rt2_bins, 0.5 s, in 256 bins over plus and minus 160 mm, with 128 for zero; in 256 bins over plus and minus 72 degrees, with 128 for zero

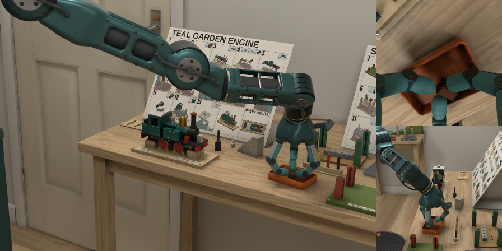R 595 -289 817, 0 0 -100, -84 -54 0, 18, tips 0 -15 134, 16 9 137, -16 9 137. Base. Camera -600 -1058 1433, 69 64 -33, 69 -73 2

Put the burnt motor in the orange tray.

0 128 128 127 128 128 128 213 128 122 130 136 133 131 120 133 131 128 128 128
